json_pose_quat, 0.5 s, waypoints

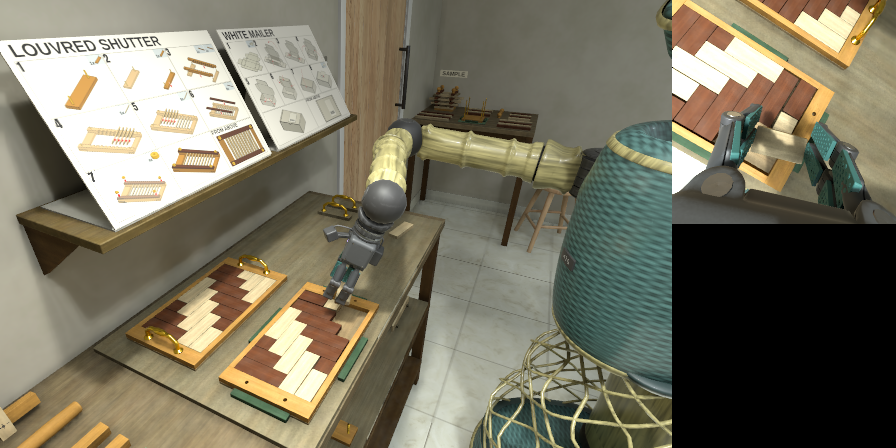R 700 79 93, 38 -3 -93, -6 -100 0, 66. Camera 617 797 634, 11 -87 -47, -99 -13 0
{"arm": {"position": [0.700, 0.079, 0.093], "rotation": [0.007, 0.981, -0.031, 0.192], "gripper": 0.066}}

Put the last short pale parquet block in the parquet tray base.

{"arm": {"position": [0.697, 0.098, 0.071], "rotation": [0.034, 0.968, -0.157, 0.193], "gripper": 0.056}}
